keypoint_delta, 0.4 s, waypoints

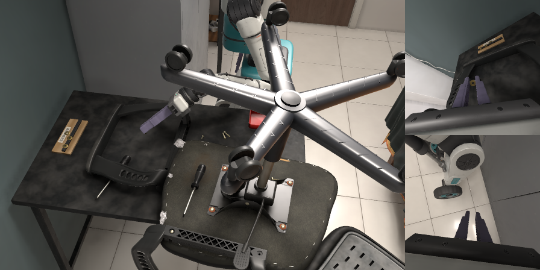R 227 1396 1857, -21 96 -20, -85 -8 52, 18. L -173 980 988, -79 53 -31, -2 49 87, 18. Base. Camera 1845, 1 72 70, 100 -2 0

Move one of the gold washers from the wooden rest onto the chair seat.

R500500500 L570453429561561540545578545
